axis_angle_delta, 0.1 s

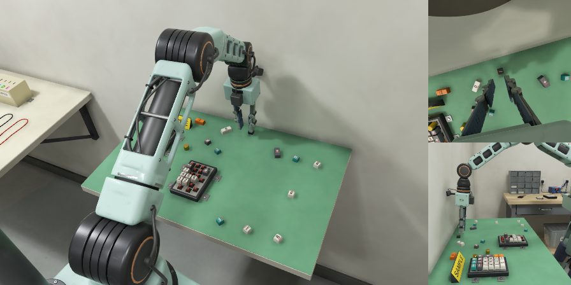R 671 147 56, 9 1 -100, 11 -99 0, 28. Base. Camera -106 -338 847, 57 46 -69, 55 -83 -10

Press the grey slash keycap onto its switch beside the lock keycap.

position: 1.6 -0.5 -0.7; rotation: 0.04 -1.00 -0.09 1.0
base: 0.0 0.0 0.0
